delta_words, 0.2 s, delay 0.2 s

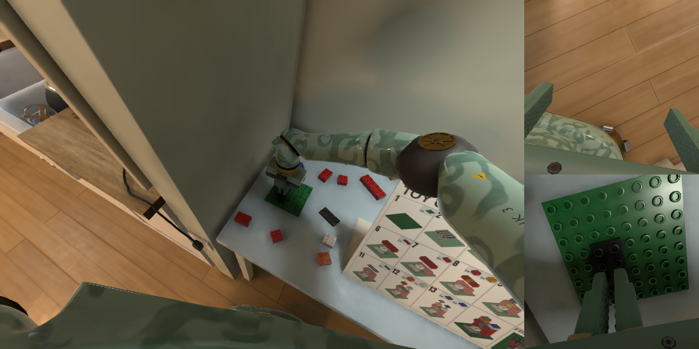R 71 581 360, 1 100 0, 86 -1 -51, 8. L -331 848 -146, -33 93 -15, -40 0 92, 110. Base. Camera 1361, 0 81 59, 100 0 0

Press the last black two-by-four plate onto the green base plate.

R right 4 up 11 near 2 cw 1 open 1 B500500500
